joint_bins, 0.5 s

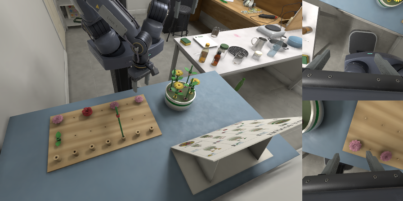R joints 5 32 17 109 -38 50 27, 433 -169 126, 0 1 -100, 17 -99 -1, 65. L joints -32 -8 -6 110 -19 87 28, 296 192 351, 0 0 -100, 0 -100 0, 110. Torso joints 575. Camera 863 -456 632, -49 41 -76, 59 81 6

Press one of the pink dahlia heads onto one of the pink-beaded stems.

135 143 122 135 108 107 106 150 128 128 128 128 128 128 128 255 128
